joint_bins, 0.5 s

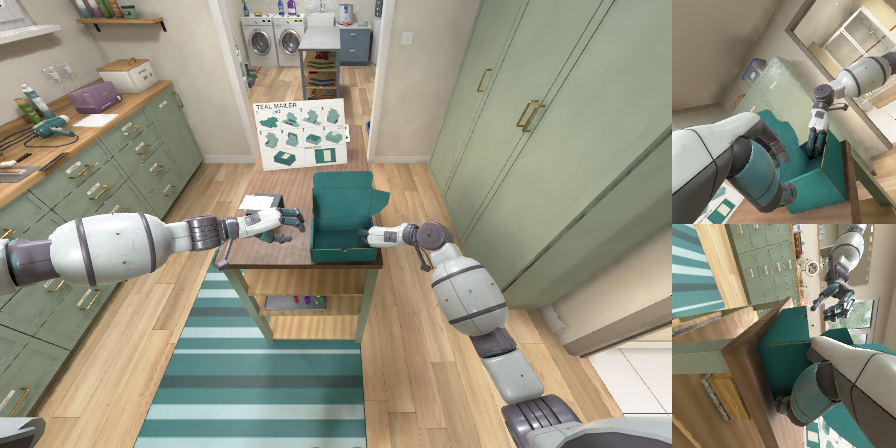R joints 18 23 -14 99 67 -54 -102, 682 -130 874, 73 16 -66, -10 99 13, 5, tips 22 48 151, 29 72 153, 6 74 154. L joints 72 63 -98 105 16 18 43, 606 135 973, 34 -54 -77, -28 72 -63, 35, tips 21 -30 153, 30 -86 155, 6 -86 154. Torso joints 567. Base. Head 0 47. Camera 105 1 1547, 68 0 -73, 0 -100 0

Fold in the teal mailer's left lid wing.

128 128 128 128 128 128 128 1 128 128 128 128 128 128 128 128 128 159 120 99 146 88 89 112 67 128 127 128 128 129 128 128 129 128 128 128 128 128 128 128
